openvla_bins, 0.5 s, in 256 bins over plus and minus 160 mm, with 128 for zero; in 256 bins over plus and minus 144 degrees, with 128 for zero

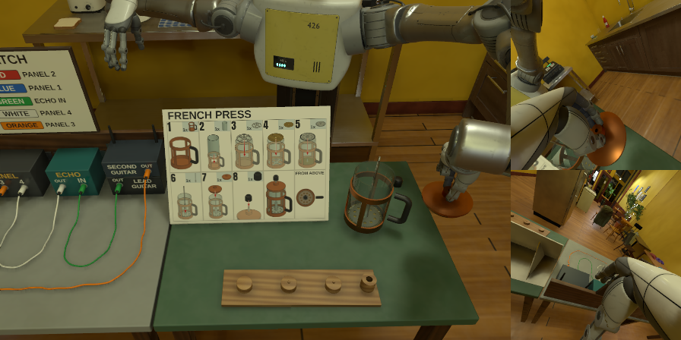R -337 -315 1073, 2 74 67, -30 64 -71, 104, tips 9 -10 133, 25 112 135, 7 113 135, -11 113 131. L 404 41 807, 4 71 70, -39 66 -65, 16, tips 16 -34 134, 25 -65 134, 7 -68 135, -11 -46 60. Base. Camera 803, -2 -74 -67

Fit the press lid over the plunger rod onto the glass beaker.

128 128 128 128 128 128 255 128 128 128 128 128 128 128 128 128 128 128 128 96 69 139 129 106 108 2 128 130 129 128 127 128 128 128 128 128 128 128 128 128 128
